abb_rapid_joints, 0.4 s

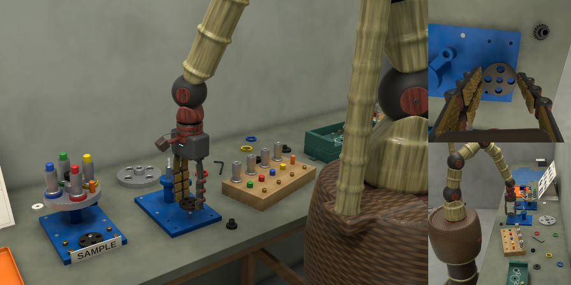R joints -47 16 36 104 1 24 119, 353 348 77, -1 0 -100, -96 -29 1, 57. Torso joints 264. Base. Camera -548 717 618, 84 -40 -37, -43 -90 1
MoveAbsJ [-46.9,15.6,36.2,103.8,1.2,24.2,118.9], vmax, fine, tool0;
g_MoveTo 56.5;
Set_torso [263.9];
Set_base [0.0,0.0,0.0];

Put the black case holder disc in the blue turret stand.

MoveAbsJ [-46.8,16.0,36.2,103.5,1.2,24.2,118.8], vmax, fine, tool0;
g_MoveTo 47.2;
